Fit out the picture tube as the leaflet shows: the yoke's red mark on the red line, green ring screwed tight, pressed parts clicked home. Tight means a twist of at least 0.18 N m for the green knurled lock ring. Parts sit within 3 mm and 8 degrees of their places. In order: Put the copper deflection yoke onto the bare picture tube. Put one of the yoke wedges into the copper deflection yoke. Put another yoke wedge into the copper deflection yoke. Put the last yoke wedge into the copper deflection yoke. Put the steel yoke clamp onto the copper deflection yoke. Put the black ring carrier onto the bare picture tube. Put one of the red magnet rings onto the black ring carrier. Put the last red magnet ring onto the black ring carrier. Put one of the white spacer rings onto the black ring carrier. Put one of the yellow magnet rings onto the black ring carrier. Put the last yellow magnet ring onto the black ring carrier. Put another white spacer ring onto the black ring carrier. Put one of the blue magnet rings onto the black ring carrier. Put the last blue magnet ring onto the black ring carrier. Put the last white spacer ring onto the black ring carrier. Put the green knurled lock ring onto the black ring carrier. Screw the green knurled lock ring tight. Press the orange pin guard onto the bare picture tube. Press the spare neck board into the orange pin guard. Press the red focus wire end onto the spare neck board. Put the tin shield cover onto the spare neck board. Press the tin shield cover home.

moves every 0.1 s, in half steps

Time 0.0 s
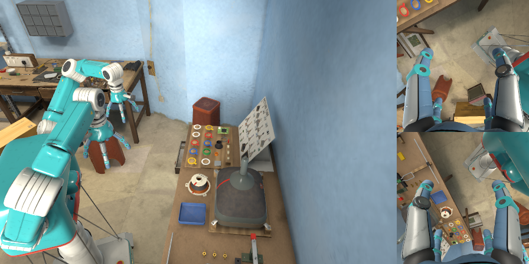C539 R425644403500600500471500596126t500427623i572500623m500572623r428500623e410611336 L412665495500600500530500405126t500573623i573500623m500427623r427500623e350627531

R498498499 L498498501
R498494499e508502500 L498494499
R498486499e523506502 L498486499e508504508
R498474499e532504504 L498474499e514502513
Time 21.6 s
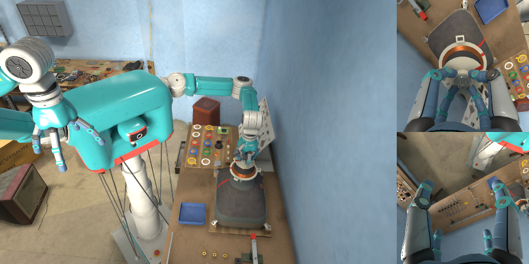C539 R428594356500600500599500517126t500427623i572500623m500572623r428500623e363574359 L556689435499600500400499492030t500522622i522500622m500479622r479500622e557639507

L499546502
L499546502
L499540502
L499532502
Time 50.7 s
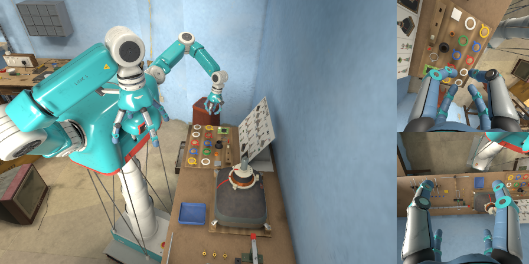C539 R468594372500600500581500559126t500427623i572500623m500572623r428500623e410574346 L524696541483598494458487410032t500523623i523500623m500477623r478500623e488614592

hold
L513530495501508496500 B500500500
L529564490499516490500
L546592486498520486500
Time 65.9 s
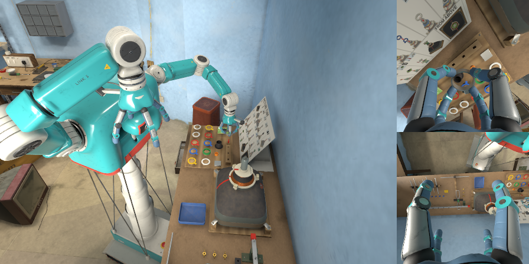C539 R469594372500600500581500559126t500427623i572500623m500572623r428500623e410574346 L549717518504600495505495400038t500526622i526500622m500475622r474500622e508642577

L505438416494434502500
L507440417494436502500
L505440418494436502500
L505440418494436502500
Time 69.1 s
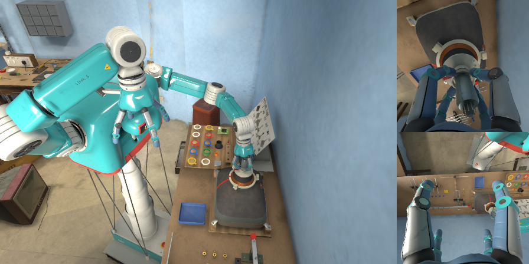C539 R469594372500600500581500559126t500427623i572500623m500572623r428500623e410574346 L555697434511599490592494539038t500526622i526500622m500475622r474500622e525647508

hold
hold
hold
L497500503499500498500
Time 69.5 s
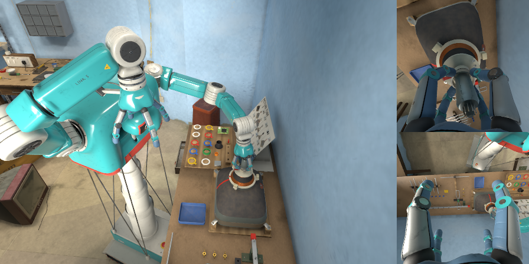C539 R469594372500600500581500559126t500427623i572500623m500572623r428500623e410574346 L555697434511599490592494539038t500526622i526500622m500475622r474500622e525647508

L495506505
L497506503
hold
L499498498
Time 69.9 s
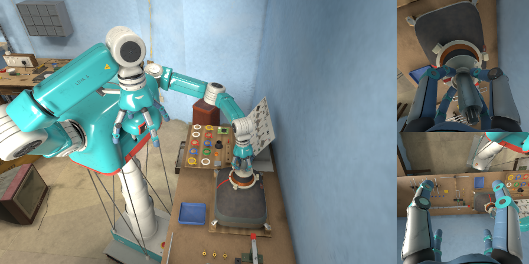C539 R469594372500600500581500559126t500427623i572500623m500572623r428500623e410574346 L555699435511599489592494539038t500526622i526500622m500475622r474500622e525648509

L501498498
L502498499503500503500
L502498499509500510500
L501500498512500515500
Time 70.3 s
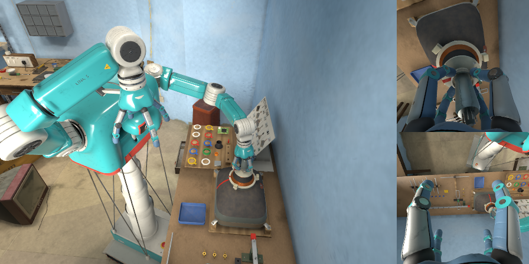C539 R469594372500600500581500559126t500427623i572500623m500572623r428500623e410574346 L556699435508599493592496539038t500526622i526500622m500475622r474500622e524647506

L501500496514500515500
L499502498509500510500
L498504501
L497504503
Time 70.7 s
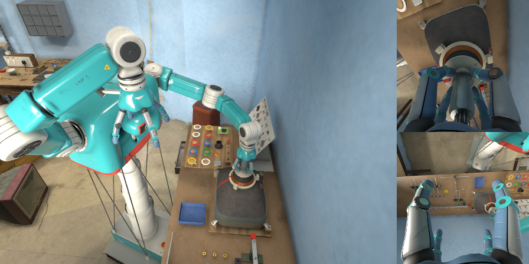C539 R469594371500600500581500559126t500427623i572500623m500572623r428500623e410574346 L556700434500600499592501539038t500526622i526500622m500475622r475500622e522646499

L497504503
L498504501
L498504501
L498502501
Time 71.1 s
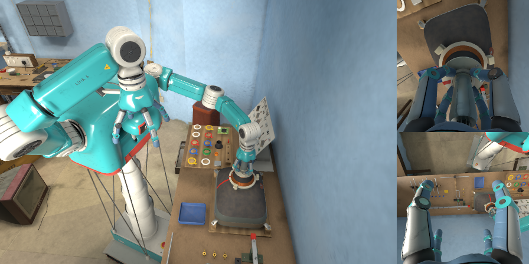C539 R469594371500600500581500559126t500427623i572500623m500572623r428500623e410574346 L555702434500600499592500539038t500526622i526500622m500475622r475500622e522647500

hold
hold
Lt500493498i489500497m500510497r510500497
Lt500499500i498500500m500502500r502500500
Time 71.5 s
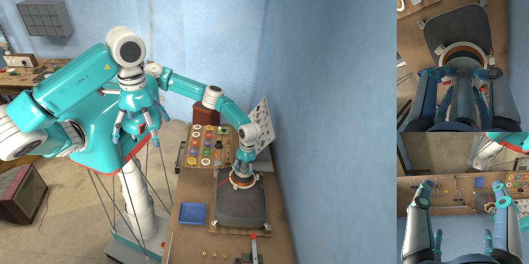C539 R469594372500600500581500559126t500427623i572500623m500572623r428500623e410574346 L555702434500600499592500539038t500526622i526500622m500475622r474500622e522647500

L499488502t500501500i501500500m500499500r499500500
L499462502t500502500i502500500m500498500r498500500
L500428500t500503500i503500500m500497500r497500500
L500396500t500505500i505500500m500495500r495500500
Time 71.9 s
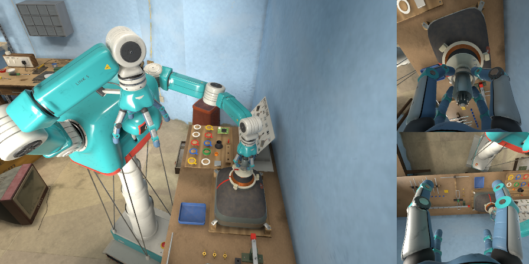C539 R469594372500600500581500559126t500427623i572500623m500572623r428500623e410574346 L556692434500600499592500539044t500529623i529500622m500472622r471500622e523643500

L494392518t500505500i505500500m500494500r495500500
L487424559t500504500i505500500r495500500
L482470598t500499501i500500501m500499501r500500501
L479514617501500502500r501500501
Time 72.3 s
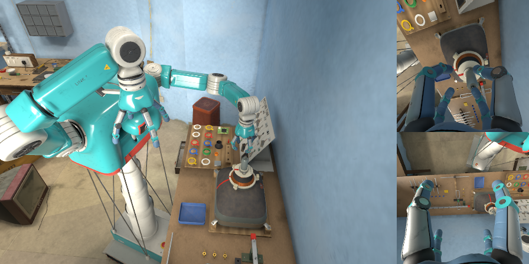C539 R469594372500600500581500559126t500427623i572500623m500572623r428500623e410574346 L553679449500600499592500539052t500533623i533500623m500467623r467500623e527637513

L479546617
L479564609i499500500
L478572605t500500499
L480574605
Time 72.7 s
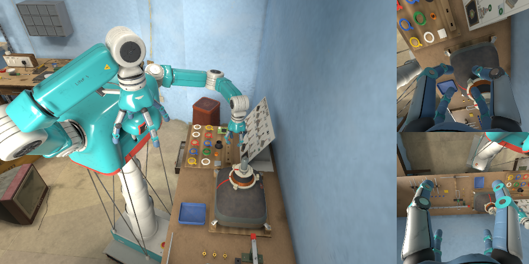C539 R469594372500600500581500559126t500427623i572500623m500572623r428500623e410574346 L549694474500600499592501539050t500531623i531500623m500468623r469500623e526645540

L482576604t500501500
L481574602
L480574605502500501500
L480574605
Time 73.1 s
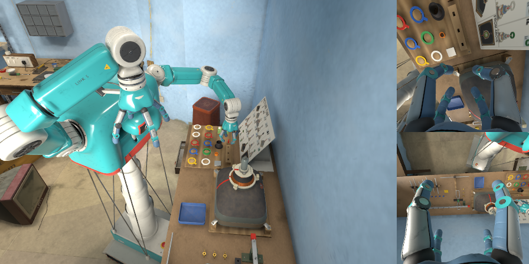C539 R469594372500600500581500559126t500427623i572500623m500572623r428500623e410574346 L545712497499600500592501539050t500532623i531500623m500468623r469500623e517650561

L482574604
L482574604
L482574604
L480576605
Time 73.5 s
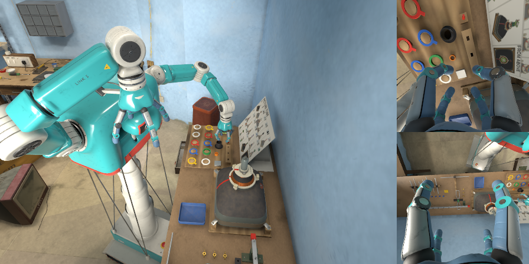C539 R469594372500600500581500559126t500427623i572500623m500572623r428500623e410574346 L541729520499600500592501539050t500532623i531500623m500468623r469500623e507651576

L481576602
L482574598
L484572583
L492564548
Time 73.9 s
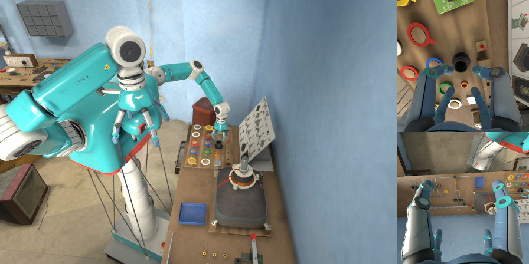C539 R469594372500600500581500559126t500427623i572500623m500572623r428500623e410574346 L538746539499600500592501539050t500532623i531500623m500468623r469500623e498652585

L494548518
L497522505
hold
L500496500
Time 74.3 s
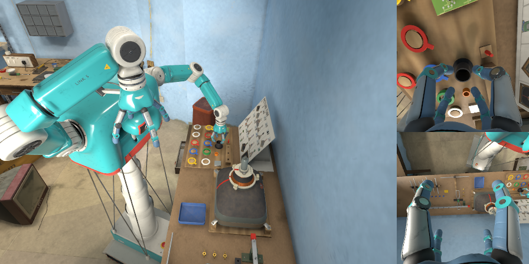C539 R469594372500600500581500559126t500427623i572500623m500572623r428500623e410574346 L538750540499600500592501539050t500532623i531500623m500468623r469500623e497655584

hold
L500504500
L498520499
L495532497
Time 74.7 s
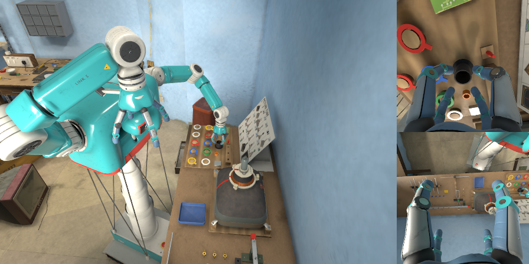C539 R469594372500600500581500559126t500427623i572500623m500572623r428500623e410574346 L537754540499600500592501539050t500532623i531500623m500468623r469500623e497657584

L498532499
L498522501
L498510501
L498500501
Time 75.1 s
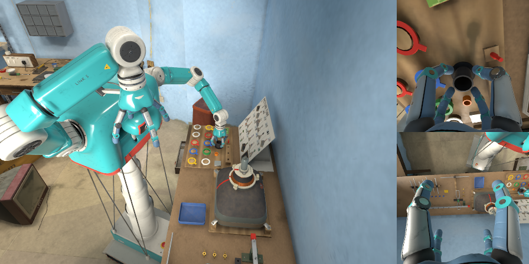C539 R469594372500600500581500559126t500427623i572500623m500572623r428500623e410574346 L537758540499600500592501539050t500532623i531500623m500468623r469500623e497661582

hold
Lt500493500i495500500m500507500r505500500
Lt500489500m500511500
Lt500494500i495500500m500506500r505500500
Lt500494500i495500500m500506500r505500500
